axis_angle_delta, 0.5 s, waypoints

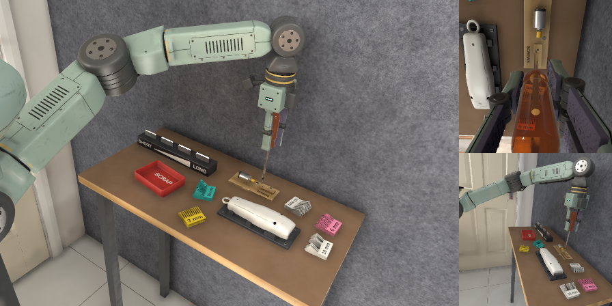R 637 -454 956, -1 -1 -100, 94 -33 0, 25. Camera -137 -468 1406, 83 12 -55, 20 -98 9

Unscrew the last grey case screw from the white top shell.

position: 0.4 -0.1 -1.4; rotation: 0.05 -0.48 -0.88 0.2; gripper: 1.5
